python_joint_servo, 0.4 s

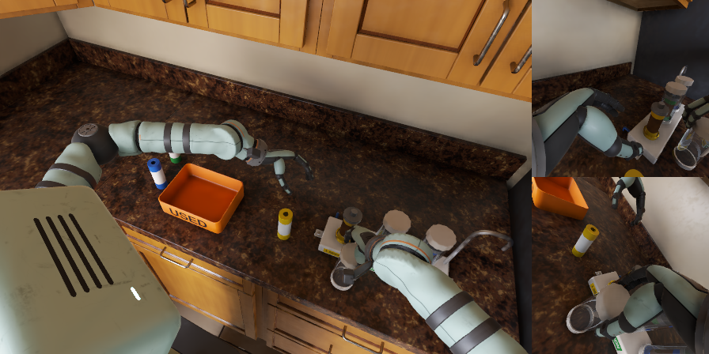R joints 74 91 -65 128 96 -59 47, 444 -244 137, -1 2 -100, 86 51 0, 66, tips 13 0 105, 18 78 105, 3 78 106. L joints 86 46 -72 92 106 -34 64, 539 -68 186, -28 -71 -65, -93 36 0, 56, tips 13 -5 104, 18 -73 106, 3 -74 105. Torso joints 274. Base. Camera 78 -210 777, 57 29 -77, 46 -89 1
right.servo_j([1.290, 1.581, -1.129, 2.232, 1.674, -1.025, 0.825])
right.gripper.move(0.066)
right.move_thumb(0.013, 0.000, 0.105)
right.move_index(0.018, 0.078, 0.105)
right.move_middle(0.003, 0.078, 0.106)
left.servo_j([1.506, 0.806, -1.254, 1.598, 1.843, -0.593, 1.120])
left.gripper.move(0.056)
left.move_thumb(0.013, -0.005, 0.104)
left.move_index(0.018, -0.073, 0.106)
left.move_middle(0.003, -0.074, 0.105)
torso.move(0.274)
base.move(0.000, 0.000, 0.000)

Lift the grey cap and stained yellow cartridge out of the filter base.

right.servo_j([1.395, 1.558, -1.107, 2.197, 1.774, -1.166, 0.928])
right.gripper.move(0.065)
right.move_thumb(0.012, 0.001, 0.105)
right.move_middle(0.003, 0.077, 0.105)
left.servo_j([1.505, 0.805, -1.253, 1.596, 1.846, -0.595, 1.117])
left.move_thumb(0.012, -0.004, 0.104)
